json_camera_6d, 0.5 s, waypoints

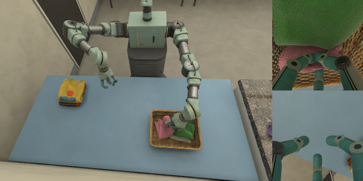R -184 -45 993, 6 56 82, -99 -3 9, 36, tips 0 -26 146, 23 13 146, -23 13 146. L 232 236 951, -27 54 80, 42 81 -41, 6, tips 0 1 145, -1 -8 147, -22 -9 144. Base. Camera 1835, -7 -49 -87
{"right": {"position": [-0.184, -0.045, 0.993], "rotation": [-0.080, 0.825, -0.559, -0.995, -0.033, 0.095], "gripper": 0.036, "thumb": [0.000, -0.026, 0.146], "index": [0.023, 0.013, 0.146], "middle": [-0.023, 0.013, 0.146]}, "left": {"position": [0.232, 0.236, 0.951], "rotation": [0.867, -0.228, 0.444, 0.422, 0.810, -0.407], "gripper": 0.006, "thumb": [0.000, 0.001, 0.145], "index": [-0.001, -0.008, 0.147], "middle": [-0.022, -0.009, 0.144]}, "base": [0.000, 0.000, 0.000]}

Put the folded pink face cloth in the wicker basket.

{"right": {"position": [-0.184, -0.045, 0.993], "rotation": [-0.080, 0.826, -0.559, -0.995, -0.033, 0.095], "gripper": 0.036, "thumb": [0.000, -0.026, 0.146], "index": [0.023, 0.013, 0.146], "middle": [-0.023, 0.013, 0.146]}, "left": {"position": [0.234, 0.239, 0.954], "rotation": [0.869, -0.237, 0.434, 0.425, 0.806, -0.412], "gripper": 0.037, "thumb": [0.000, -0.028, 0.122], "index": [-0.035, 0.020, 0.106], "middle": [0.009, 0.005, 0.122]}, "base": [0.000, 0.000, 0.000]}
